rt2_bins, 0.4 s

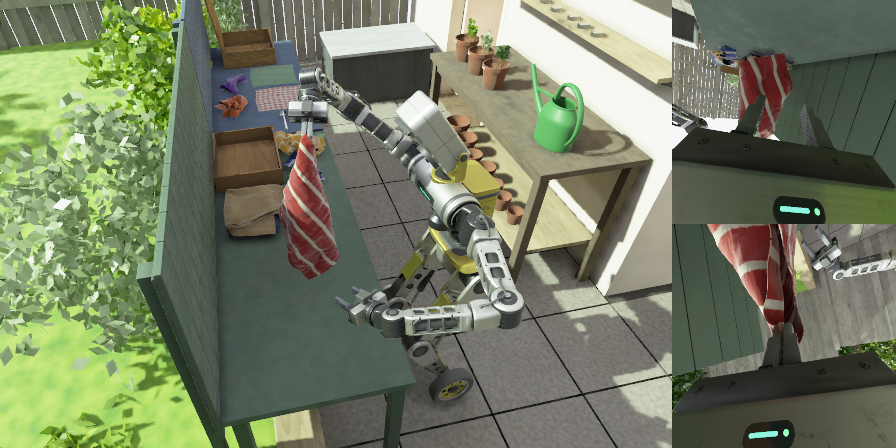R 493 -45 1373, 33 76 -57, -92 40 0, 2. L 479 253 1026, 30 -89 -35, 95 32 0, 50. Base. Camera 769 1112 2112, -22 -71 -66, -95 32 -3

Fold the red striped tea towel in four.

0 133 130 129 128 128 87 255 128 128 128 128 128 128 139 128 128 128
